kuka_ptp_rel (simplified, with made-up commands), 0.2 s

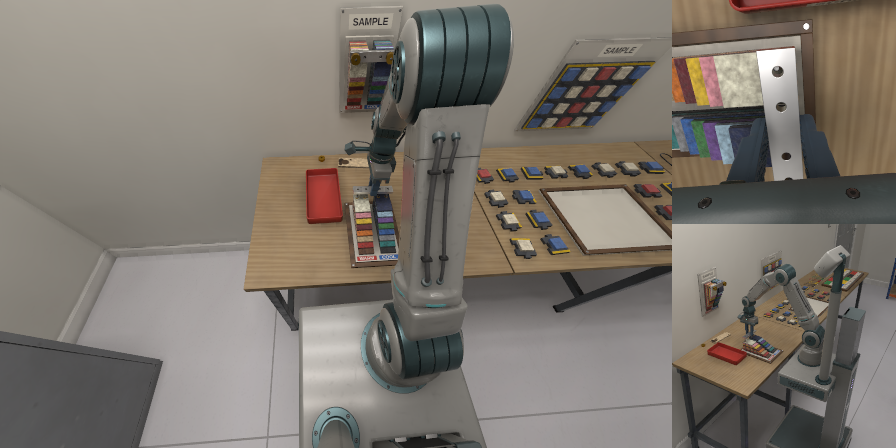R joints -4 26 -9 113 10 45 -100, 510 -17 113, -4 5 -100, 100 -2 -4, 25. Torso joints 496. Base. Head -5 56. Camera -5 144 695, 56 -5 -83, -9 -100 0

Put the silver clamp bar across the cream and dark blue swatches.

PTP_REL {A1 0.17, A2 0.85, A3 0.21, A4 0.10, A5 0.20, A6 -0.91, A7 -0.18}
GRIP(0.0)
